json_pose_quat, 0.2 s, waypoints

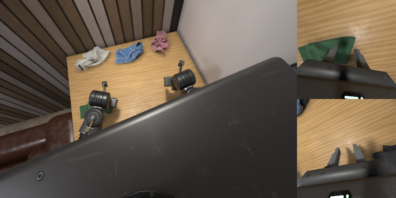R 392 -288 912, 45 -8 -89, -32 -94 -8, 40. L 437 77 856, 29 -2 -96, -55 -82 -15, 53. Base. Head -24 68. Camera 102 -23 1572, 34 -15 -93, -41 -91 0
{"right": {"position": [0.392, -0.288, 0.912], "rotation": [0.000, -0.957, 0.167, -0.236], "gripper": 0.040}, "left": {"position": [0.437, 0.077, 0.856], "rotation": [0.036, -0.944, 0.297, -0.143], "gripper": 0.053}, "base": [0.000, 0.000, 0.000], "head": [-0.418, 1.185]}

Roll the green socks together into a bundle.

{"left": {"position": [0.435, 0.077, 0.851], "rotation": [0.037, -0.944, 0.295, -0.143]}, "base": [0.000, 0.000, 0.001]}
